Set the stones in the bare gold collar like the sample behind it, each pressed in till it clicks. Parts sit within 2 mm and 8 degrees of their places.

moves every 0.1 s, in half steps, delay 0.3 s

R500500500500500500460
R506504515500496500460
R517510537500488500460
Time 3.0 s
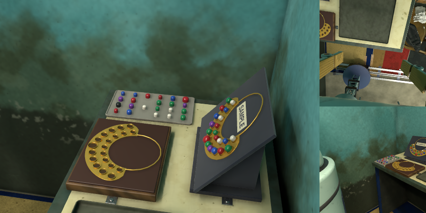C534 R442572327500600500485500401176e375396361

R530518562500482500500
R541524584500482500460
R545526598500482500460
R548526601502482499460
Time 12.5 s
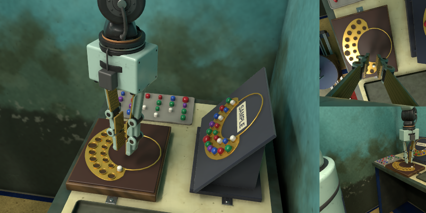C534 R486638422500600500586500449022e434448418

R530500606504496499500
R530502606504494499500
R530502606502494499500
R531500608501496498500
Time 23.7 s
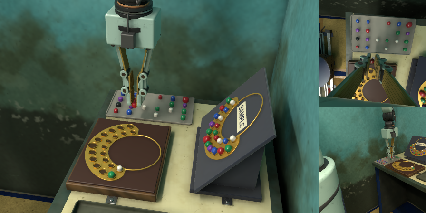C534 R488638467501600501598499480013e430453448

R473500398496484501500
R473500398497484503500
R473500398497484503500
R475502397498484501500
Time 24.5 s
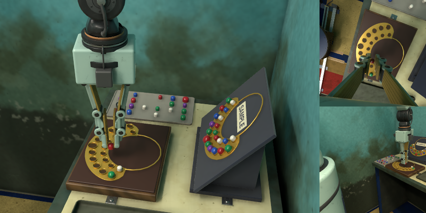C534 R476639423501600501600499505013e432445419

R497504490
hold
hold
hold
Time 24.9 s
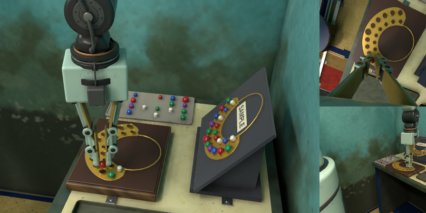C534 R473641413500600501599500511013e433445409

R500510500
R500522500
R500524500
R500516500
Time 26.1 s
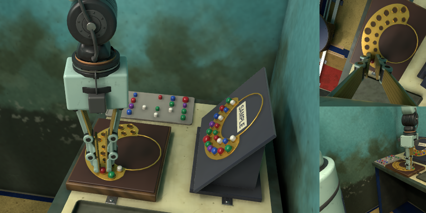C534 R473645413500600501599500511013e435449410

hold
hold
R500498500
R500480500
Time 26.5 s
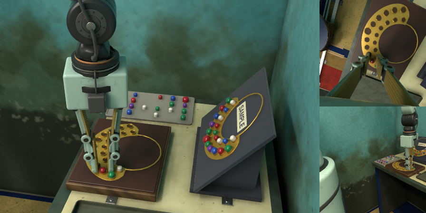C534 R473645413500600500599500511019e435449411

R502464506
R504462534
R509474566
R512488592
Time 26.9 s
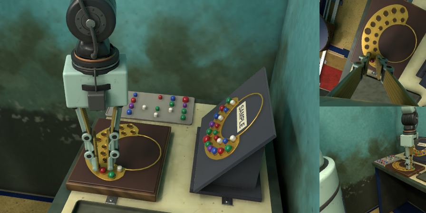C534 R474643413500600500599500511019e434448410

R515496604
R516500608
R516500608
R514500608
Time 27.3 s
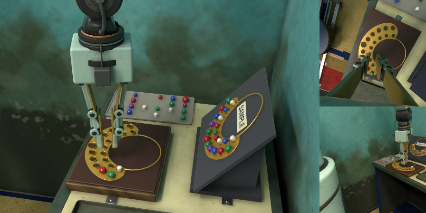C534 R476638428500600499599500510019e431444419

R514500608
R516500608
R516500608
R516502608
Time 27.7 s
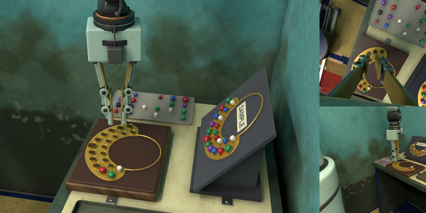C534 R479638448500600498599501510019e429447436

R514500608
R514498606
R516504606
R517520603
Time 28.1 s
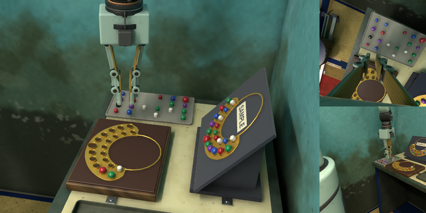C534 R483638474499600498599501511019e427451451

R515534596
R509542568
R506542542
R502526516
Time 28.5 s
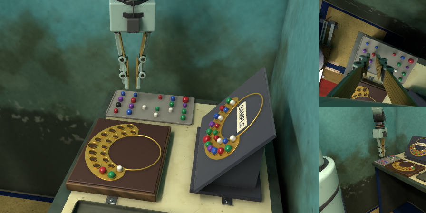C534 R486640496499600498599501510019e425458465

R501510504
hold
hold
R500514500
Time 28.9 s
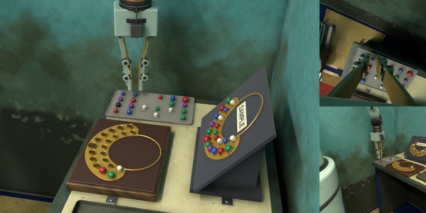C534 R487647504499600498599501510019e426467472

R500524500
R502524499
R502512499
R500504500
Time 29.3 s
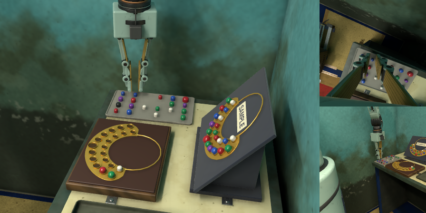C534 R487649504500600500599500511019e427467472

hold
hold
R500498500500500500480
hold
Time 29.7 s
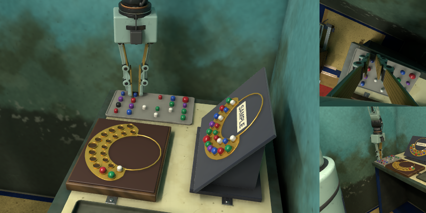C534 R487652504500600500599500511019e428470472

hold
hold
hold
hold
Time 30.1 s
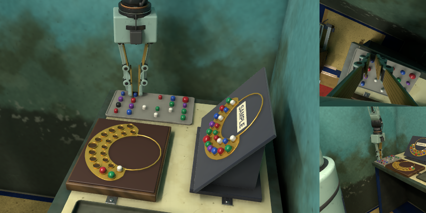C534 R487651504500600500599500511012e428470472

R500496500
R500472500
R499446496
R498438470
R493452438
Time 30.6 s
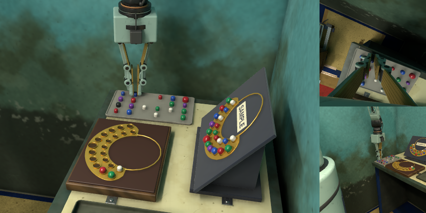C534 R487651504500600500599500511010e428470472

R490472407
R490484393501500502500
R488496387
R488500387
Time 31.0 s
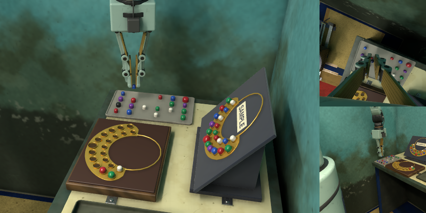C534 R486640498501600500599499511010e425459467

R488500387
R488502387
R488500387
R488500387
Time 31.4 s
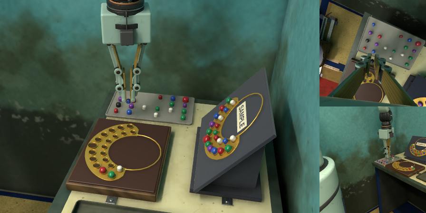C534 R484638471501600502599499511010e427452451

R488500387
R488500387
R488502387
R490506391
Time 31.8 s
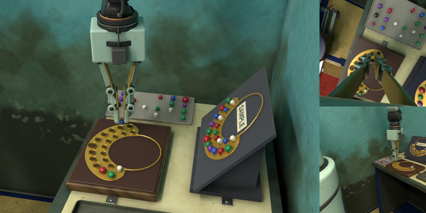C534 R481638450501600502599499511010e430448436

R491512411
R493514438
R498510470
hold
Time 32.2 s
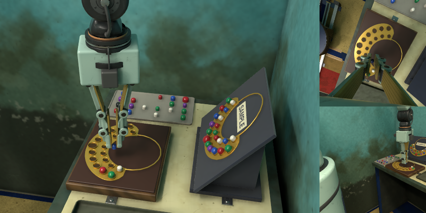C534 R478639424500600502599499511010e432446419

hold
hold
R501512502
R501522502
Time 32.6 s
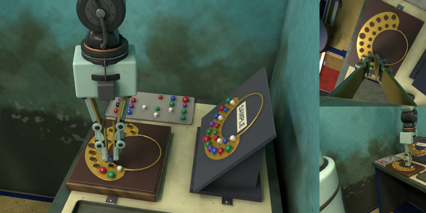C534 R478641418500600501599500511010e433447413

R500524500
R500516500
R500514500
R500516500
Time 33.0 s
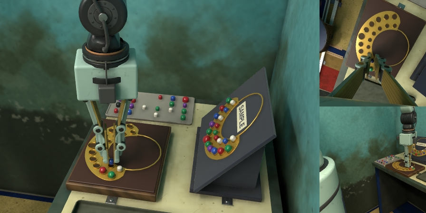C534 R478644418500600500599500511010e435449414

R500518500
hold
hold
R501508502502500499510
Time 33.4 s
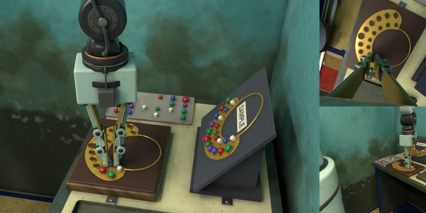C534 R478645418501600499599499511010e436451414

R501504502500500500505
R500502500
hold
hold
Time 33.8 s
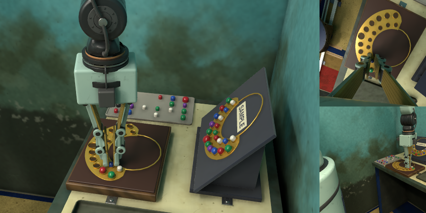C534 R478645418500600500599500510010e436451414

R500496500
R500480500
R502464506502500499507
R504462536502502499500
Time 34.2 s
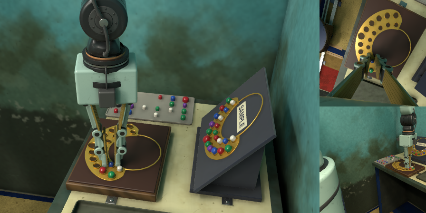C534 R478646418500600500599500510015e436451414

R506474573500504500500
R510488601498506501500
R511496611498506501500
R512500615501506502500
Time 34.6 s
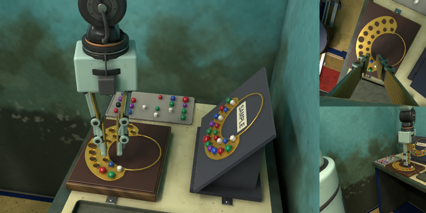C534 R478639423501600501600499509022e433446415

R512500615502506499500
R512500615502506499500
R510504616504506499500
R511516611504506499500
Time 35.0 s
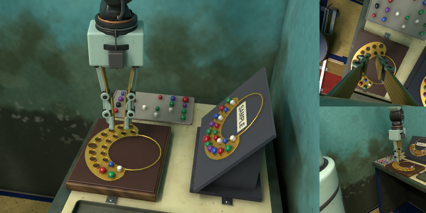C534 R481638446500600499600500505022e431447432

R510530601504506499500
R507542577504506499500
R505544546
R502528520
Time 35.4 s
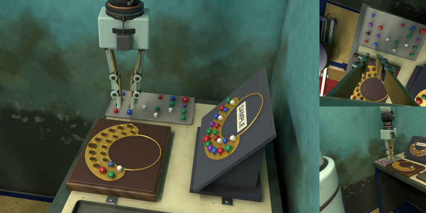C534 R483640470500600499600500500022e429452449

hold
hold
hold
R502514499
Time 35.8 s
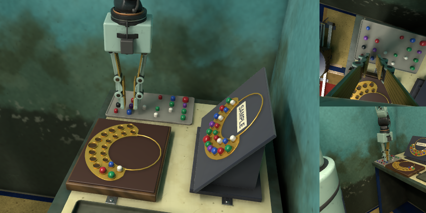C534 R484647479499600499600500498022e430460457

R502524499
R502524499
R499514498
hold
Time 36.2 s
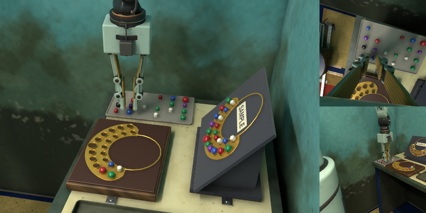C534 R484649479500600500600500498022e430461457

hold
R500500500
R500500500500500500477
hold
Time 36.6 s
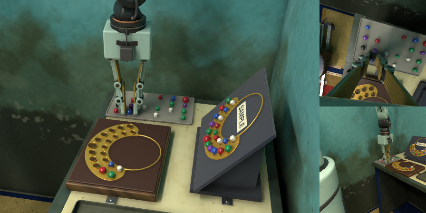C534 R484651479500600500600500498022e432463457

hold
hold
hold
hold
R500496500
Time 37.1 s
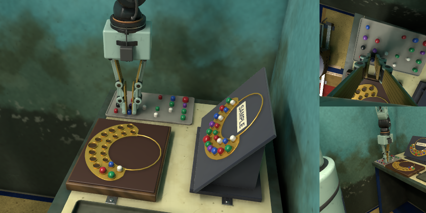C534 R484651479500600500600500498014e432463457

R500472500
R499446496
R493440475
R490452449498496501500
R482472424499494502500
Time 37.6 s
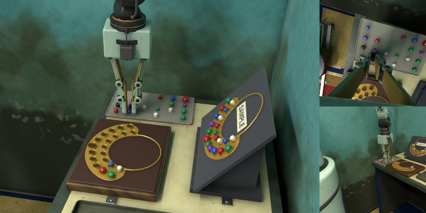C534 R484651479500600500600500498013e431461456

R479484410499494502500
R479496404499496502500
R479498404499496502500
R479500404499494502500
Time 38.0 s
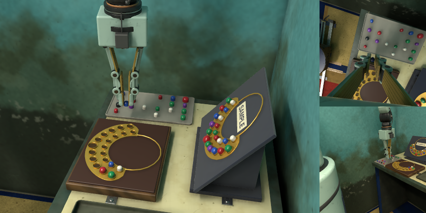C534 R482639469501600500600499501013e428451449

R479502404498494501500
R477500405498496501500
R477500405496496501500
R479504404496494501500
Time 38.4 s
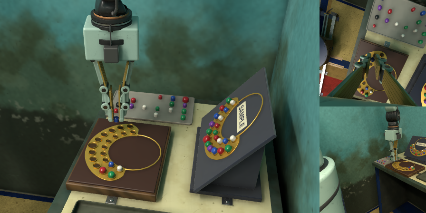C534 R477638449501600501600499504013e429446435

R480508408497494503500
R483512426499496502500
R488512449
R493510475496498501500
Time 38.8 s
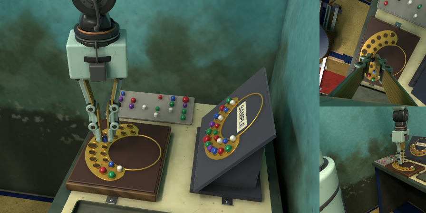C534 R472639428501600501600499508013e430443421

R498504492
hold
hold
R500512500
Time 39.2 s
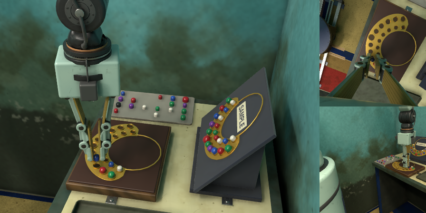C534 R469641417500600501599500511013e432444412

R498522501
R500522500
R500516500
R500516500
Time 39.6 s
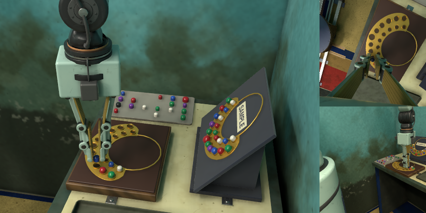C534 R470641417500600500599500511013e432445413

R500518500
R500514500
hold
hold
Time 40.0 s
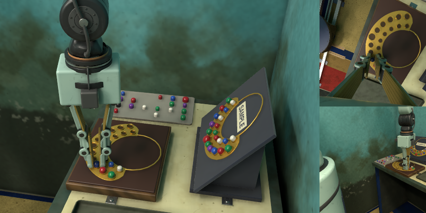C534 R469645416500600500599500511013e434448413

R500508500502500499510
R500502500502500499506
R500500500
R500496500
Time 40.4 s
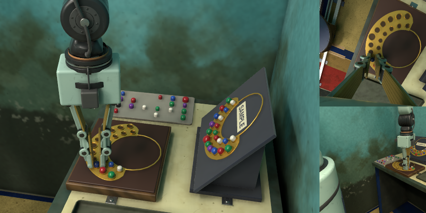C534 R469645416500600500599500511013e434448413

R500480500
R502464506
R515462531500504500500
R534474561498510501500
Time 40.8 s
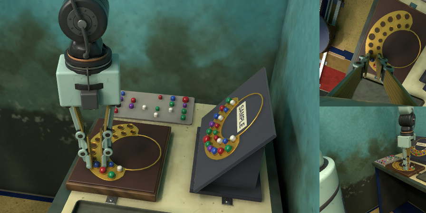C534 R469646416500600501599500511019e434448413

R546488582498512501500
R551496591500510500500
R554500595502510499500
R555500597502510499500
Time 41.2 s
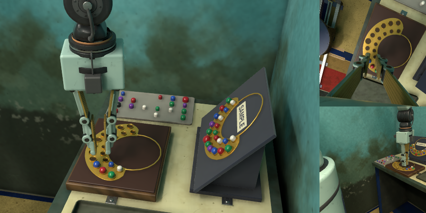C534 R472639421500600501600500509019e431444417

R555500597501510498500
R555502597501510498500
R555502597503510497500
R554502595503510497500
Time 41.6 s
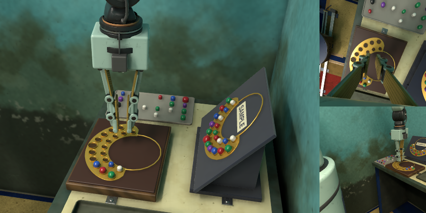C534 R484638443499600499600501500019e432449431

R551516591503510497500
R548534586503510497500
R535546563503508497500
R521542538503508495500
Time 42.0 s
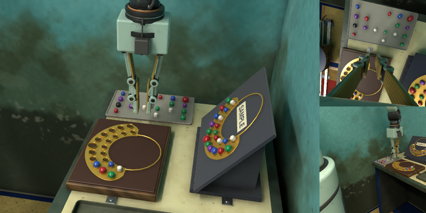C534 R494638460499600499600501493019e433456444

R509526516
hold
R501500498
hold
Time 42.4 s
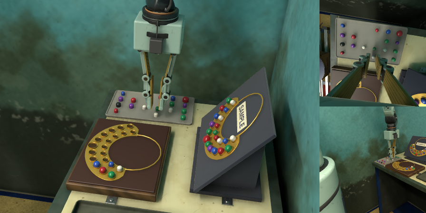C534 R504646477499600499599501485019e436469452

hold
hold
R499512498
R499524498
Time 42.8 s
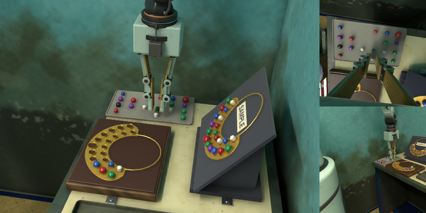C534 R504647477500600500599500485019e436469452

R500524500
R500514500
hold
hold
